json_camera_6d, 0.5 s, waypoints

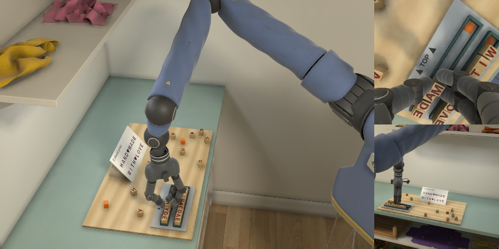R -66 253 1515, 9 83 55, 94 -25 22, 7, tips 0 -17 176, 15 9 176, -15 15 178. Base. Camera 1920, 1 -82 -57
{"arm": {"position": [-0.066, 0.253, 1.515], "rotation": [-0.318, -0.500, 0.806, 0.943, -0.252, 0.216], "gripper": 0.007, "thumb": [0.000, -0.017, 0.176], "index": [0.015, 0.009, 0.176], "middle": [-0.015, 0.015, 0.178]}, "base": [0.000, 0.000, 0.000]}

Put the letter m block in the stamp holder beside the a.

{"arm": {"position": [-0.067, 0.260, 1.515], "rotation": [-0.318, -0.500, 0.806, 0.943, -0.251, 0.216], "gripper": 0.000, "thumb": [0.000, -0.011, 0.174], "index": [0.015, 0.009, 0.176], "middle": [-0.015, 0.006, 0.174]}, "base": [0.000, 0.000, 0.000]}
